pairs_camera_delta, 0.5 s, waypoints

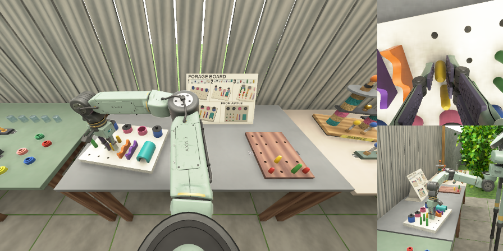R -369 101 635, 0 74 67, -94 -23 25, 20. Base. Head 0 42. Camera 554, 0 -74 -67

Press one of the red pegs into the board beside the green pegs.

position x=+0 y=-5 z=-6 grip=+9 | base forward=+0 left=+0 turn_left=+0.0 | head pan=+0.1 tilt=+0.0
